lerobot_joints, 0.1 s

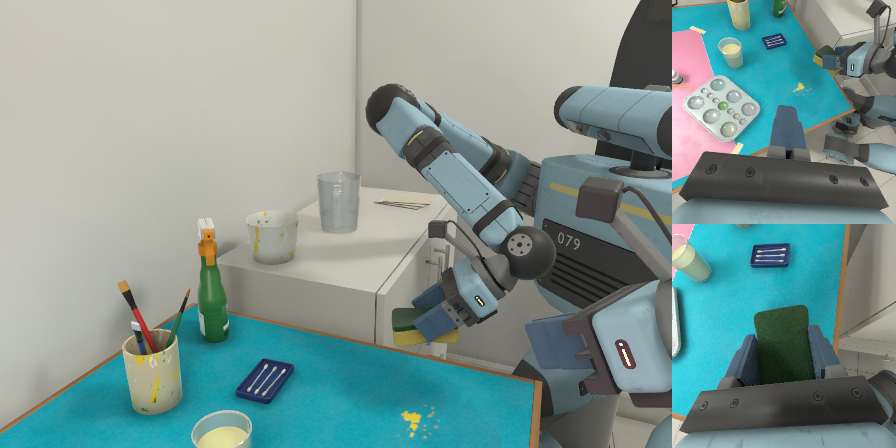R joints 118 0 -110 108 -107 97 132, 514 32 121, 69 -36 -63, -47 -88 0, 54. L joints 59 49 -19 100 108 -88 150, 590 335 269, 22 -82 -53, -97 -26 0, 0. Torso joints 38. Camera 885 603 491, -35 -88 -31, -93 37 0
{"right_j1.pos": 118.1, "right_j2.pos": 0.5, "right_j3.pos": -110.0, "right_j4.pos": 108.2, "right_j5.pos": -106.6, "right_j6.pos": 97.5, "right_j7.pos": 132.1, "right_grip.pos": 58, "left_j1.pos": 58.8, "left_j2.pos": 49.3, "left_j3.pos": -19.4, "left_j4.pos": 99.7, "left_j5.pos": 108.5, "left_j6.pos": -88.3, "left_j7.pos": 150.5, "left_grip.pos": 0, "t1.pos": 38.0}

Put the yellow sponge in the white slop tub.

{"right_j1.pos": 119.8, "right_j2.pos": 8.5, "right_j3.pos": -108.7, "right_j4.pos": 111.3, "right_j5.pos": -104.3, "right_j6.pos": 95.7, "right_j7.pos": 127.2, "right_grip.pos": 55, "left_j1.pos": 59.0, "left_j2.pos": 49.3, "left_j3.pos": -19.5, "left_j4.pos": 99.7, "left_j5.pos": 108.5, "left_j6.pos": -88.4, "left_j7.pos": 150.6, "left_grip.pos": 0, "t1.pos": 37.4}
